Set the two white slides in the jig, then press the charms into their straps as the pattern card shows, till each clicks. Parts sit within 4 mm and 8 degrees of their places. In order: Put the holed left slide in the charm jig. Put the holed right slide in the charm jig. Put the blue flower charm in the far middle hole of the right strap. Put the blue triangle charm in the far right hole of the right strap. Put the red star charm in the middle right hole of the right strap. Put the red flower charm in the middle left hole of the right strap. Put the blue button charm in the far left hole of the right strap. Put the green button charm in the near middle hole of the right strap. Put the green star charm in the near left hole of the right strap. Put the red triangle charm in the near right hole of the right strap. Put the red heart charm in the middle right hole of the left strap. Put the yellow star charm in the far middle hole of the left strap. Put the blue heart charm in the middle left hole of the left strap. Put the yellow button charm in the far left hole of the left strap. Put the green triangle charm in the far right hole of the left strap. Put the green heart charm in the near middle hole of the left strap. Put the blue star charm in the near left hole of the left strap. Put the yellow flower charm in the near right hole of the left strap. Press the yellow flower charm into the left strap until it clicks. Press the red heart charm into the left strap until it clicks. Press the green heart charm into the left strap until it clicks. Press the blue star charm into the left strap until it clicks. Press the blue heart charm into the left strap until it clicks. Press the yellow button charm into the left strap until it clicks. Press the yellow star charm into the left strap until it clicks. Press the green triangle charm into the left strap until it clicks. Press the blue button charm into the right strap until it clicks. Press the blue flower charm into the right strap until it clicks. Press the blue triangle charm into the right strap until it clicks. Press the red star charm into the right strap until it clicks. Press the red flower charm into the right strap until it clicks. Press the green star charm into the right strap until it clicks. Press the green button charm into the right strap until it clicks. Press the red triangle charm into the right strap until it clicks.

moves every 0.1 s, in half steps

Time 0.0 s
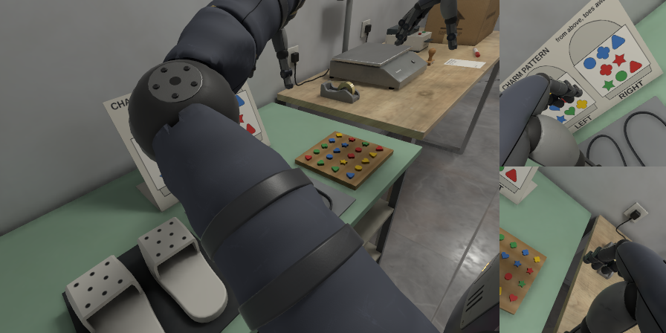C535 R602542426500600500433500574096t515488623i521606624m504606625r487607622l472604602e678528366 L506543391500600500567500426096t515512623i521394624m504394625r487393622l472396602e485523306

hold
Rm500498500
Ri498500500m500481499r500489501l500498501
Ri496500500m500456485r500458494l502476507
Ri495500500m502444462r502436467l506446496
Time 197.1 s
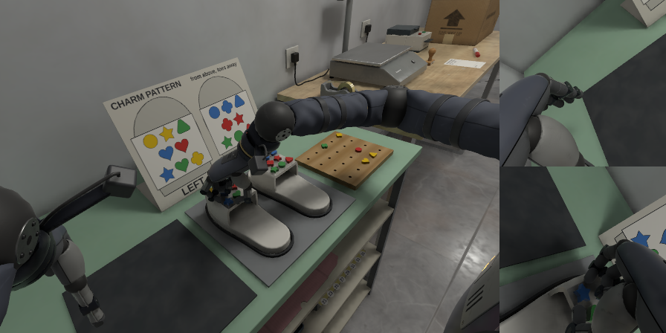C535 R480602363497600500401497515017t517525606i517569608m507543570r490541561l478539556e576568396 L437578302500600500568500427096t515512623i521397625m504394626r487393621l472396602e459556208

R500496500m499500504r500500502l501500503
R500490500r500500502
R500478500m500500502r500500502l500500502
R507470507500502500500r500500502
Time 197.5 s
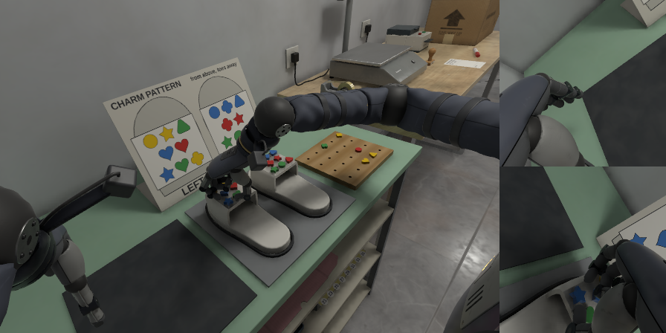C535 R480599363497600500401497515016t517525606i517569608m506543574r490541563l479539559e576567396 L437578302500600500568500427096t515512623i521397625m504394626r487393621l472396602e459556208

R522466523500508500500r500500502e521476513
R542470543500516500500r500500502
R560482562500526500500
R572492575500532500500
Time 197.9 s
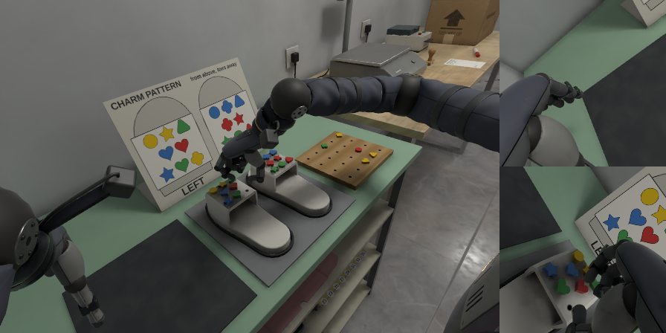C535 R488594371497600501404497526016t517525606i517569608m507544574r490541565l478539560e584564400 L437578302500600500568500427096t515512623i521397625m504394626r487393621l472396602e459556208

R575500578500536500500
R575504578499536499500e577494523
R573508579500536497500e572496517
R573508579501536499500e573502513
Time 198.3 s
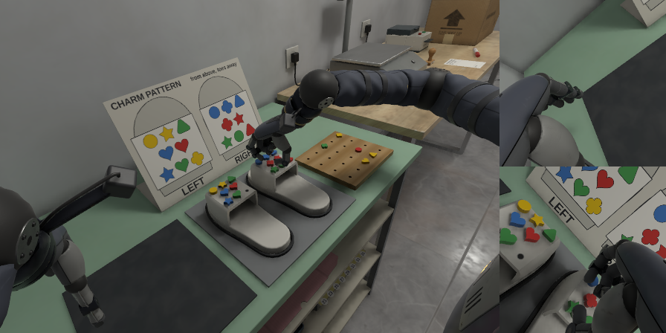C535 R506595390498600501416497554016t517525606i517569608m507544574r490541565l478539560e601564405 L437577302500600500568500427096t515512623i521397625m504394626r487393621l472396602e458557208

R573510576500534500500e572502509
R575512578500534500500
R575516578501536499500
R573516577501536499500
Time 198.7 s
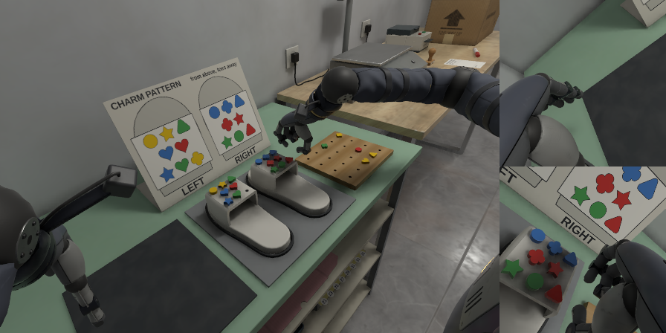C535 R523598407498600502433497574016t517525606i517569608m507544574r490541566l478539560e617565406 L438577302500600500568500427096t515512623i521397625m504394626r487393621l472396602e458557208

R572516578499536499500
R572516578499536499500e561498494
R573518577501536499500
R573520577501536499500
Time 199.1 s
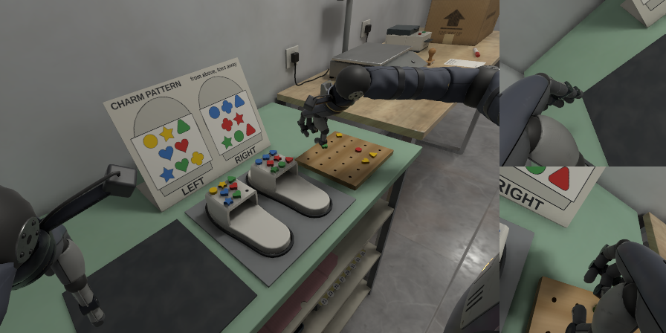C535 R537601421499600502452498588016t517525606i517569608m507544574r490541566l478539560e630565404 L438577302500600500568500427096t515512623i521397625m504394626r487393621l472396602e459556208

R573522577500536500500
R571522576500536500500
R571522576500536500500
R569524572501534499500
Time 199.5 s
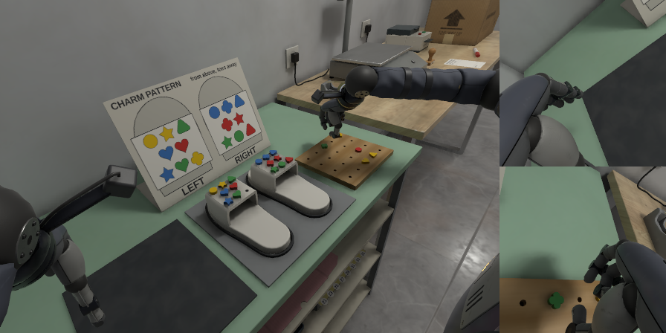C535 R555607440499600502481498598016t517525606i517569608m507544574r490541566l478539560e639567402 L438578302500600500568500427096t515512623i521397625m504394626r487393621l472396602e459556208

R564526566501534499500e521498493
R553526555500532500500
R535522539500524500500
R521518522501516499500
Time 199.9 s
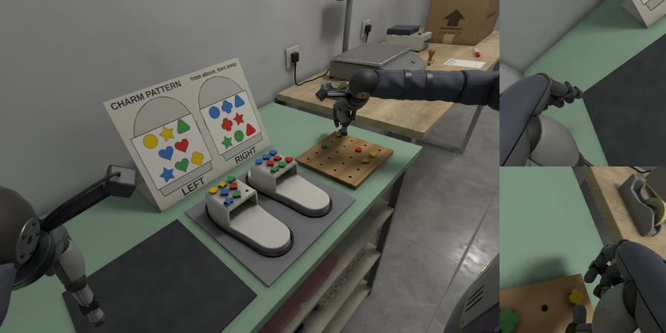C535 R565612450500600502501498600016t517525606i517569608m507544574r490541566l478539560e643567401 L438578302500600500568500427096t515512623i521397625m504394626r487393621l472396602e459556208

hold
R501502501
hold
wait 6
R500510500
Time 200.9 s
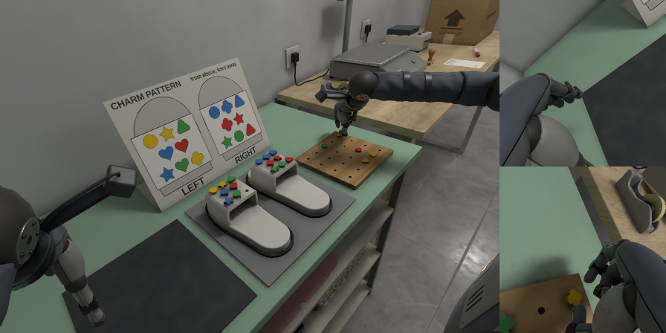C535 R565613451501600503503497600016t517525606i517569608m507544574r490541566l478539560e642567401 L438578302500600500568500427096t515512623i521397625m504394626r487393621l472396602e459556208

R500520497
R501524499500502500500
R500520500
R500514500
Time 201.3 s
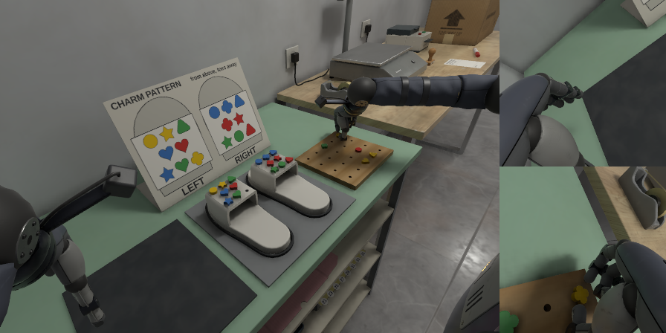C535 R565617450501600503504497600016t517525606i517569608m507544574r490541566l478539560e642569400 L438578302500600500568500427096t515512623i521397625m504394626r487393621l472396602e459556208

R500508500
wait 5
Rt501500500
hold
Rt501504500i501496500
Rt501505500i501495500
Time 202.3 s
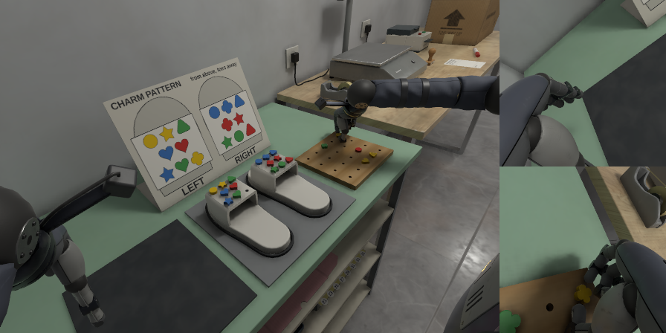C535 R565618450501600503504497600016t517525606i517569608m507544574r490541566l478539560e642569400 L438578302500600500568500427096t515512623i521397625m504394626r487393621l472396602e459556208

hold
Rt500503500i500495500
Ri500495500
Ri500495500
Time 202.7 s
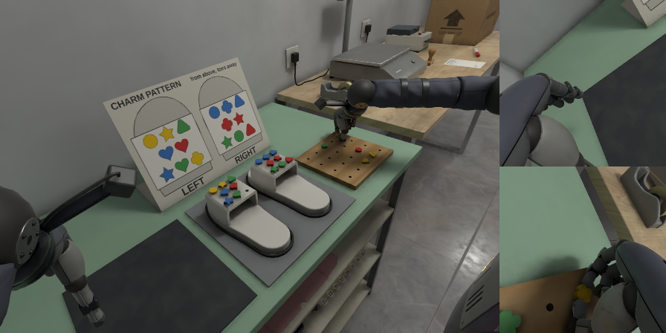C535 R565618450501600503504497600008t518530606i518562608m507544574r490541566l478539560e642569400 L438578302500600500568500427096t515512623i521397625m504394626r487393621l472396602e459556208

Rt500499500i500499500
Rt500501499i500498499m500500499r500500499l501500499
Rm500500497r500500497l501500497
Rt500504498i501496498
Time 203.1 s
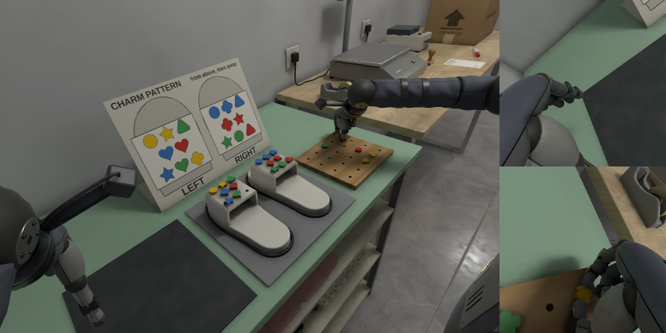C535 R565618450501600503504497600007t518530606i518561608m507544573r490541564l479539559e642569400 L438578302500600500568500427096t515512623i521397625m504394626r487393621l472396602e459556208

Rt500503499m500500497r500500497
R500496500m500500497r500500497l500500497
R500490500m500500497
R500484500m500500497r500500497
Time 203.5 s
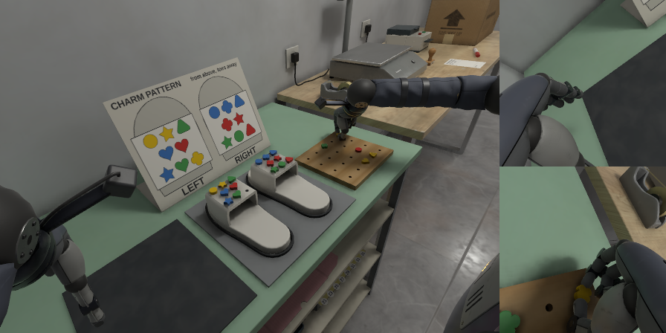C535 R565617450501600503504497600006t518531606i518561608m507544569r490541561l479539555e642569400 L438578302500600500568500427096t515512623i521397625m504394626r487393621l472396602e459556208

R499480499m500500497r500501498l500501498
R489472488
R476466475
R459462454
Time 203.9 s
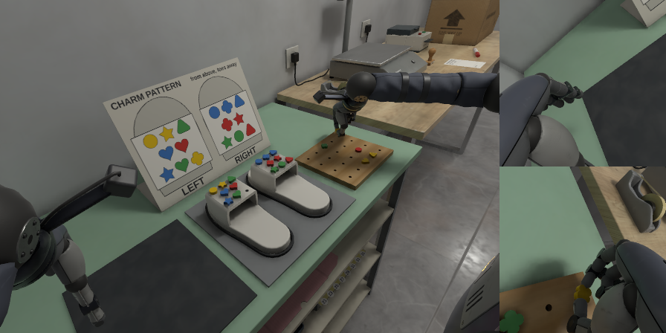C535 R563612448500600503504497600006t518532606i518561608m507544566r490541559l478540553e641568401 L438577302500600500568500427096t515512623i521397625m504394626r487393621l472396602e459556208

R443462438e457490513
R431462428e440490516
R429466424e433494514
R428472422e426492513
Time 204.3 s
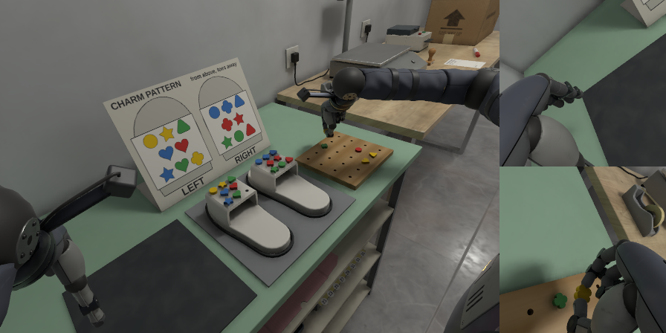C535 R549604433500600503504497600006t518532606i518561608m507544566r490541559l478540553e629566404 L437578302500600500568500427096t515512623i521397625m504394626r487393621l472396602e459556208

R428472422e416494508
R427476421e416490505
R427478421499498501500e418472501
R427480421e415450495 Le500502500
